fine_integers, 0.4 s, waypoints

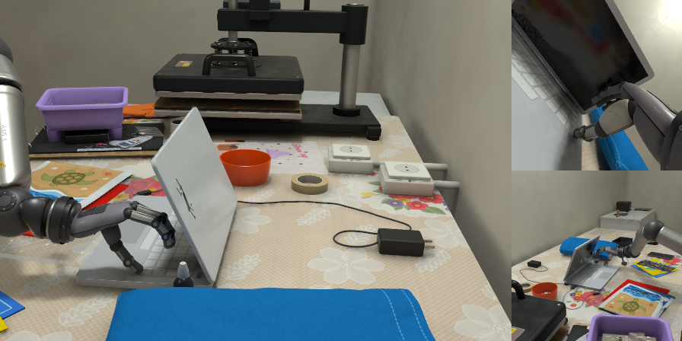R 322 -729 52, 50 -48 -72, 61 -40 69, 53, tips 15 2 105, 18 66 105, 4 68 105, -10 69 102. Camera 5 -1340 430, 59 72 -35, 78 -63 2
32181,-72862,5181,21387,10836,3170,5291,1451,152,10516,1762,6623,10537,357,6783,10541,-1043,6886,10221

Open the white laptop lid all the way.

31988,-74299,4266,20801,11438,3017,2729,1216,1834,10488,1762,5572,10543,358,5523,10544,-1044,5627,10225
